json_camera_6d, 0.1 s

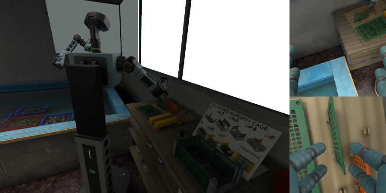R 189 5 1408, 2 73 68, 94 -26 24, 32, tips 18 -24 131, 19 24 131, -19 24 131, -19 -24 131. L -499 -453 1374, 76 51 39, 11 50 -86, 112, tips 19 66 131, 19 -66 131, -19 -66 131, -19 66 131. Base. Camera 641, 2 -94 -34
{"right": {"position": [0.189, 0.005, 1.408], "rotation": [-0.351, -0.635, 0.688, 0.936, -0.255, 0.242], "gripper": 0.032, "thumb": [0.018, -0.024, 0.131], "index": [0.019, 0.024, 0.131], "middle": [-0.019, 0.024, 0.131], "ring": [-0.019, -0.024, 0.131]}, "left": {"position": [-0.499, -0.453, 1.374], "rotation": [0.639, -0.698, -0.324, 0.107, 0.497, -0.861], "gripper": 0.112, "thumb": [0.019, 0.066, 0.131], "index": [0.019, -0.066, 0.131], "middle": [-0.019, -0.066, 0.131], "ring": [-0.019, 0.066, 0.131]}, "base": [0.000, 0.000, 0.000]}

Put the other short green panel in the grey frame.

{"right": {"position": [0.174, 0.001, 1.466], "rotation": [-0.432, -0.664, 0.611, 0.896, -0.237, 0.376], "gripper": 0.032, "thumb": [0.018, -0.025, 0.131], "index": [0.019, 0.025, 0.131], "middle": [-0.019, 0.025, 0.131], "ring": [-0.019, -0.025, 0.131]}, "left": {"position": [-0.499, -0.453, 1.374], "rotation": [0.637, -0.699, -0.325, 0.106, 0.497, -0.861], "gripper": 0.112, "thumb": [0.019, 0.066, 0.131], "index": [0.019, -0.066, 0.131], "middle": [-0.019, -0.066, 0.131], "ring": [-0.019, 0.066, 0.131]}, "base": [0.000, 0.000, 0.000]}
